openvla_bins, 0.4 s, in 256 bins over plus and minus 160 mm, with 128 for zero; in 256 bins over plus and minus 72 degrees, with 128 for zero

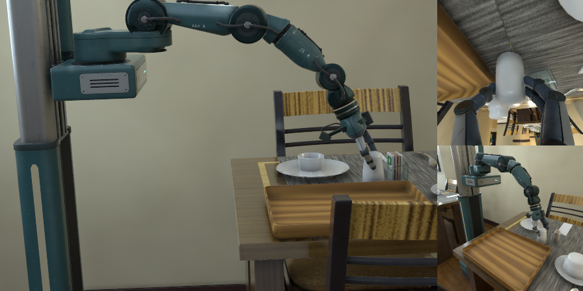R 368 38 1694, 46 88 9, 25 -23 94, 37, tips 0 -26 122, 10 26 123, -10 25 123. Camera 495, -4 -97 -22

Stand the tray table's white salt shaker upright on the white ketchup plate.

111 95 134 128 131 129 54 128 128 128 128 128 128 128 128 128
